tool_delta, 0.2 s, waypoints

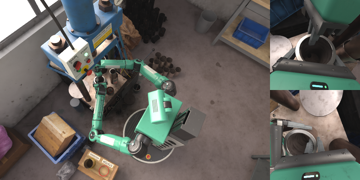R -263 1486 738, -11 98 -14, -59 5 80, 15. L -235 1502 708, -20 59 78, 97 1 24, 107. Base. Camera 2068, 7 92 38, 100 -7 0

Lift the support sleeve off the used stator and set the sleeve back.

R500500500502501502485 L499500498501501498490 B500500500
